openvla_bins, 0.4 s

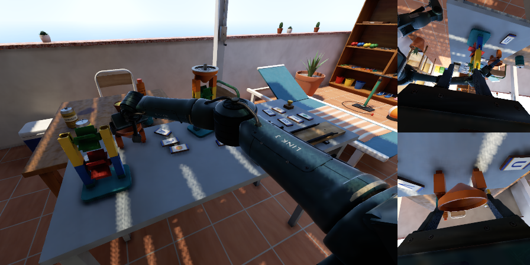R -282 -23 659, -45 28 85, -77 37 -53, 98. L -434 28 282, 67 39 63, -41 -51 76, 44. Base. Head -23 34. Camera 441, 0 -83 -56

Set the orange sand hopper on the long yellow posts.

128 104 108 128 129 129 204 128 128 128 128 128 128 103 128 128 128 128 128
